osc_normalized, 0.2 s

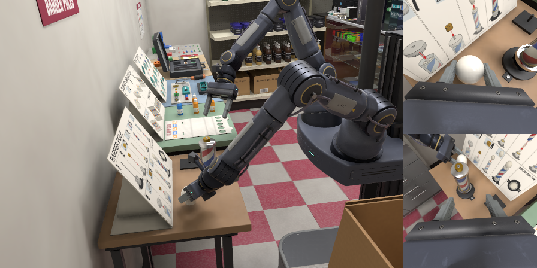R 511 -60 1026, 39 57 -72, 83 -56 0, 69. L 640 186 848, 48 -55 -68, -75 -66 0, 56. Base. Camera 628 1132 1504, -4 -91 -42, -99 9 -8

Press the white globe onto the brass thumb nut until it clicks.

[0.000, 0.000, 0.000, 0.000, 0.000, 0.000, -0.26, -0.015, -0.024, 0.252, 0.001, 0.000, 0.031, 0.20, 0.000, 0.000, 0.000]
